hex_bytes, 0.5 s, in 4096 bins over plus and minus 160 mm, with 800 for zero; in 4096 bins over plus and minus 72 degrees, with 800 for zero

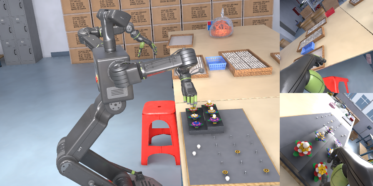R 227 747 1716, 0 100 0, 15 0 -99, 20, tips 17 22 107, 17 71 108, 7 43 74, -10 40 66, -21 39 59. L 1 561 2231, 0 100 0, -98 0 -21, 96, tips 15 12 123, 21 -106 124, 4 -106 125, -13 -107 122, -28 -104 102. Base. Camera 815, -3 35 94, 100 9 0

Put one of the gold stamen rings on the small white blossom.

7FA7FD563800800800C9E800800800800800800800800800800800800800800800800800800800800800000800800800800800800800800800800800800800800800800800800
